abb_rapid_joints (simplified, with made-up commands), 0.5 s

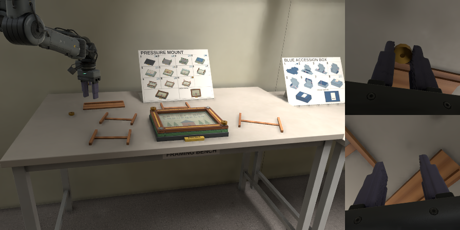R joints -8 7 -41 88 0 -77 11, 274 -41 97, 0 0 -100, -50 86 0, 47. L joints -12 7 -13 90 -20 -76 -72, 329 182 98, 0 0 -100, 96 -26 0, 24. Torso joints 731. Base. Camera -107 -1248 485, 54 76 -37, 82 -57 3
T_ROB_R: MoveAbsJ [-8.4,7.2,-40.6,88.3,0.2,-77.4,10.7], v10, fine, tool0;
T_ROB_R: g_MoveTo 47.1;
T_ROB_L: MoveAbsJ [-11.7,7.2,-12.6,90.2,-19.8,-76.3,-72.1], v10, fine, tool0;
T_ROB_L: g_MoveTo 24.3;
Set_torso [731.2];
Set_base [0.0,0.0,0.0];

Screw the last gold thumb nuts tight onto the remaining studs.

T_ROB_R: MoveAbsJ [-8.3,7.1,-40.4,88.3,0.1,-77.4,10.6], v200, fine, tool0;
T_ROB_L: MoveAbsJ [-11.4,7.2,-12.8,90.0,-19.7,-76.3,-72.1], v300, fine, tool0;
T_ROB_L: g_MoveTo 0.0;
Set_base [-91.9,0.8,7.6];
